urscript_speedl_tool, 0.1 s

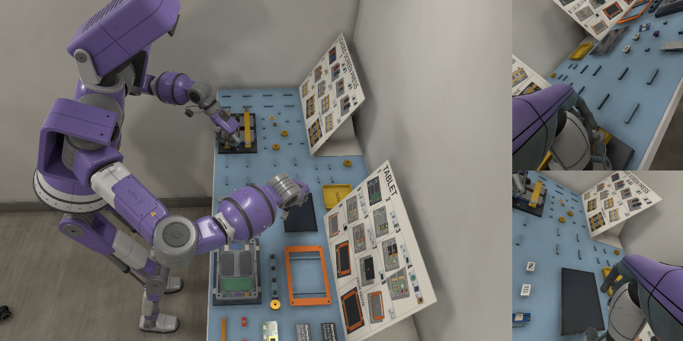R 104 989 763, 0 100 0, 49 0 87, 36, tips 15 11 112, 15 82 114, 6 43 74, -10 40 66. L -102 1078 1125, 3 100 -2, -88 4 46, 11, tips 18 -28 106, 17 -65 108, 7 -43 71, -10 -40 63. Base. Camera 1112, 0 74 68, 100 0 0

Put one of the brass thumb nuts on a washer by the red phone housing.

speedl(in_tool([0.000, 0.000, 0.000, 0.00, 0.00, 0.00]), a=5) # right
rq_move(159) # right
set_thumb([0.000, 0.000, 0.000]) # right
set_index([0.000, 0.000, 0.000]) # right
set_middle([0.000, 0.000, 0.000]) # right
set_ring([0.000, 0.000, 0.000]) # right
speedl(in_tool([0.000, -0.003, -0.120, -0.12, -0.04, 0.00]), a=5) # left
rq_move(227) # left
set_thumb([0.000, 0.000, 0.000]) # left
set_index([0.000, 0.000, 0.000]) # left
set_middle([0.000, 0.000, 0.000]) # left
set_ring([0.000, 0.000, 0.000]) # left
set_base([0.000, 0.000, 0.00])
